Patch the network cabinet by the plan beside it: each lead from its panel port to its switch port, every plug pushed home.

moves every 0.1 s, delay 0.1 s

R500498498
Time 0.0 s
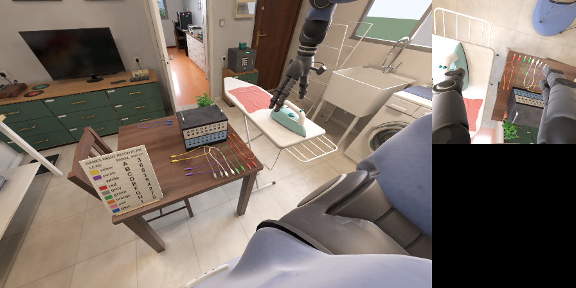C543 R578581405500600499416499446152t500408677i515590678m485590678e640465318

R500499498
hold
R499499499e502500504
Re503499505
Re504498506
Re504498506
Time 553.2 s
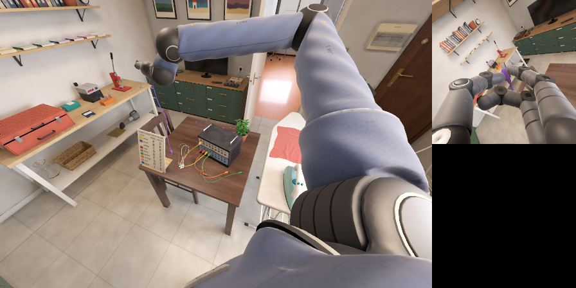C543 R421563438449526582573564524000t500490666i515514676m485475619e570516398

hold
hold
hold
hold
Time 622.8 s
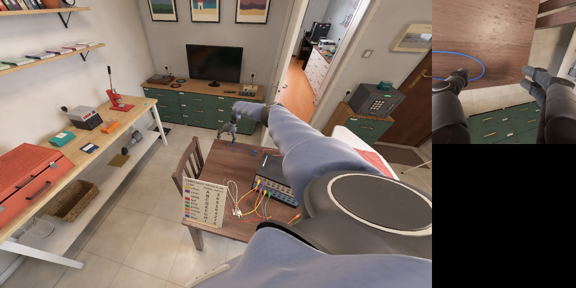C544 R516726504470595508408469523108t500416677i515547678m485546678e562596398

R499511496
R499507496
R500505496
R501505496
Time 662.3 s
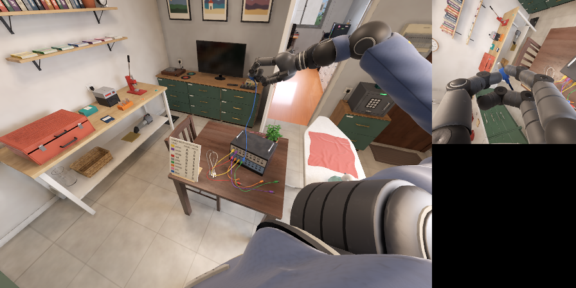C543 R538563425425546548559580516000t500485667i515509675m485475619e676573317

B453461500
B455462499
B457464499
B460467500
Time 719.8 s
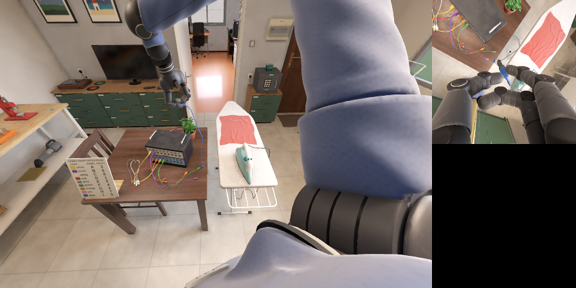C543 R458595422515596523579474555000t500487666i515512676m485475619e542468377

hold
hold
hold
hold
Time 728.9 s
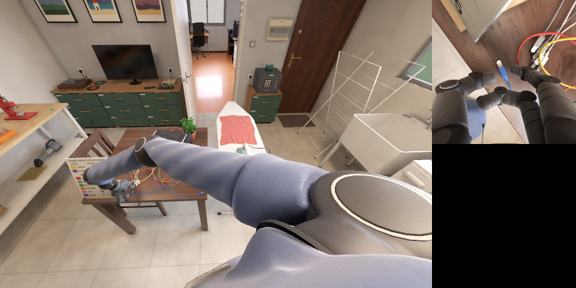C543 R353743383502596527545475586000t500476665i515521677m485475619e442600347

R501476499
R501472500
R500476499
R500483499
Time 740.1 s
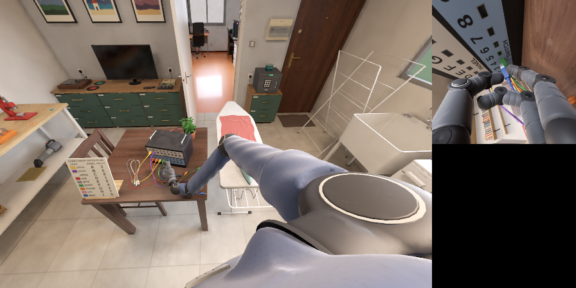C543 R401728433444512582464585463000t500489666i515513676m485475619e518631380

R501501505503500506500e503522485
R501501501502500503500e504515489
R501500500e503510493
hold
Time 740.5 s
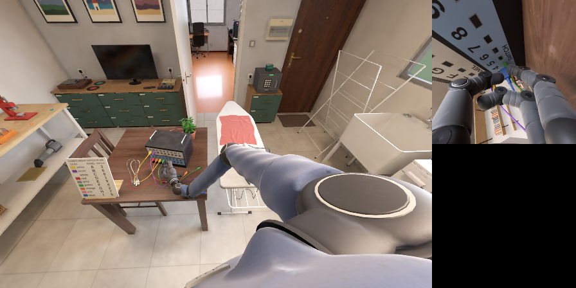C543 R401729434444507583458584465000t500489666i515513676m485475619e519637376

hold
hold
R500500501
R500500503e506506496
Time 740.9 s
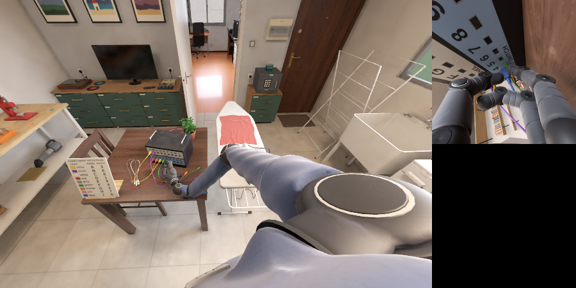C543 R401729435444507583458584465000t500489666i515513676m485475619e519637376

R501500504e508508496
R502500503500500499500e508507497
R501499503
R500499501
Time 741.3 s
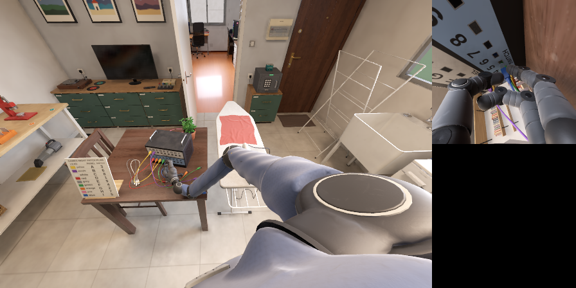C543 R401730437444507583459584465000t500489666i515513676m485475619e522639375

hold
hold
hold
R499498501498500498500
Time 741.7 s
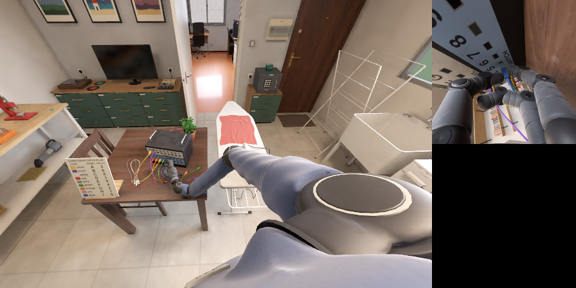C543 R401730437444507583459584465000t500489666i515513676m485475619e522640375

R499498502496499496500
R499497501
R500497500499500498500
hold
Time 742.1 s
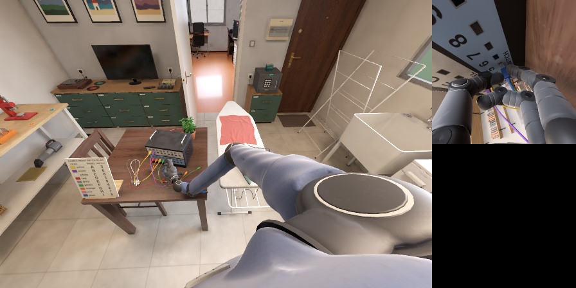C543 R401730438444512582463585462000t500489666i515513676m485475619e524637377

R501497500
hold
R502499500
R501499500
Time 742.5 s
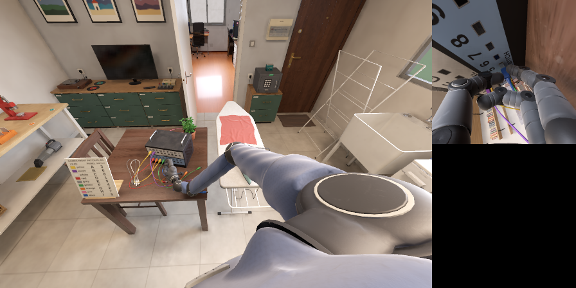C543 R401730438444513582463585462000t500489666i515513676m485475619e525636378

R499499500
R498499501
R498498501
R499497501500500498500
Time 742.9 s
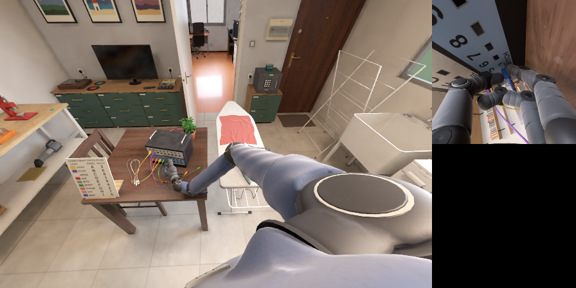C543 R401730438444513582463585462000t500489666i515514676m485475619e524637378

R501497501499500497500
R502497501500500499500
R502498501501500503500
R500499501501500505500
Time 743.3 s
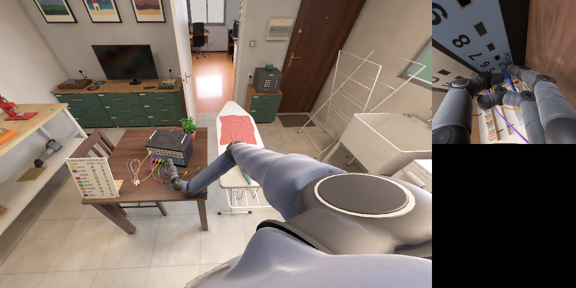C543 R402730439444513582464585461000t500490665i515514677m485475619e525636378

R499499501501500504500
R499498502501500501500
R499498502500500498500
hold
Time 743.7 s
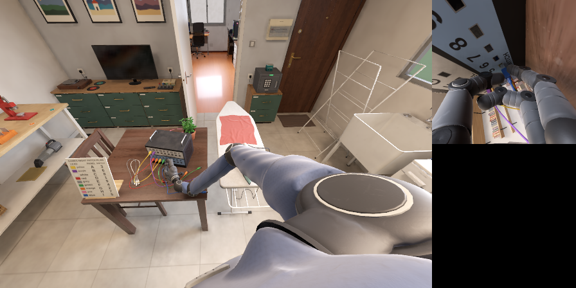C543 R401730439444512582462584461000t500490665i515514677m485475619e525637377

hold
hold
R499498500
R499498498
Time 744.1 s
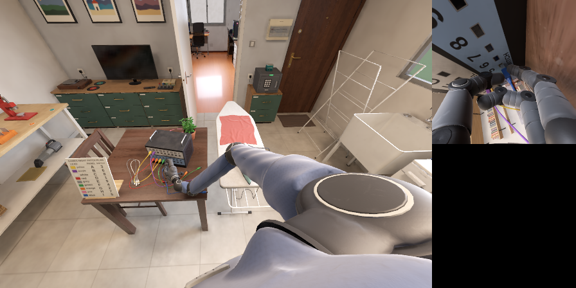C543 R401730439444513582462584461000t500490665i515514677m485475619e525637378

R498498497
R499498496
R499498496
R499498496
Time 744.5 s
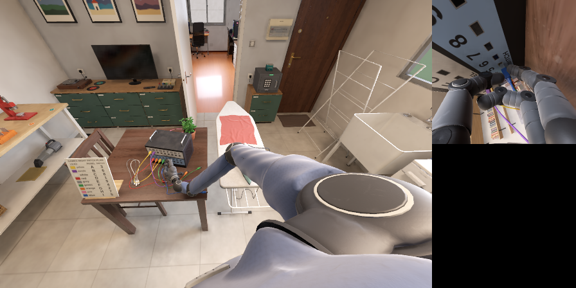C543 R401730438444513582463584461000t500490665i515514677m485475619e525637377

hold
R500498498
hold
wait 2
R500497500501501499500
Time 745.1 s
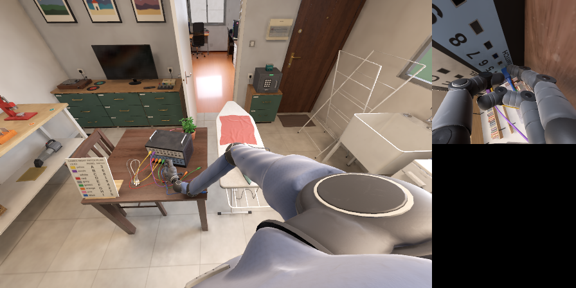C543 R401730437444512582463584461000t500490665i515514677m485475619e525637377

R500497501501501498500
R499497501
R500498501
R500498500
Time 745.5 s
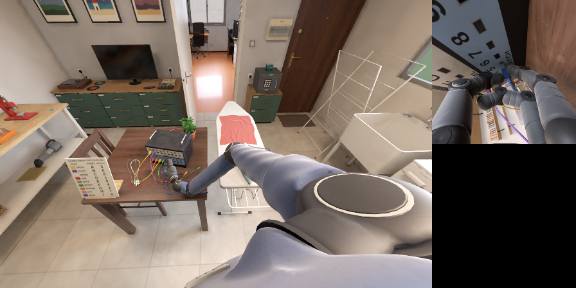C543 R401729438445513582464585462000t500490665i515514677m485475619e524636377

R501498499
R502498499
Rt500497503
R500499500t500496503
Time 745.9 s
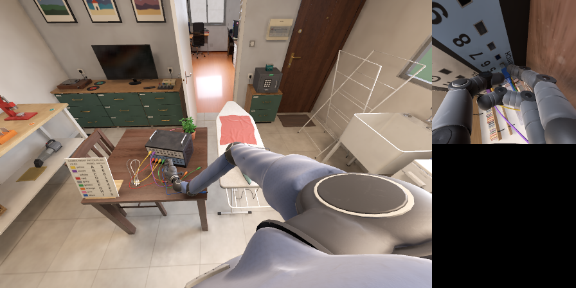C543 R402729438445513582464585462000t500489666i515514677m485475619e525636378

Rt500496502
R498498501501500500500t500500499
R498497501t500503496
R499496501500500498500t500506496
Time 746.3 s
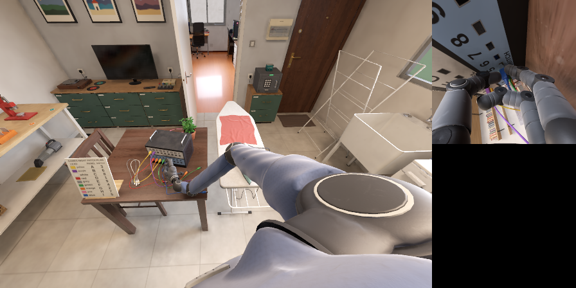C543 R401730438445513582464585463000t500484668i515510675m485475619e524637377

R501496501500500497500
R502497501500500499500
R502498501501500502500
R501498501501500504500
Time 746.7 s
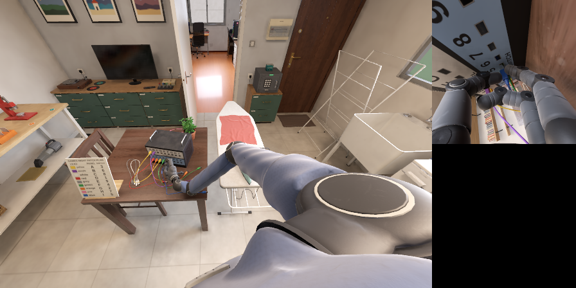C543 R402730439445513582465586462000t500485666i515510675m485475619e525636378

R500498501501500504500e493505495
R499498502501500501500
R499497502500500498500
hold
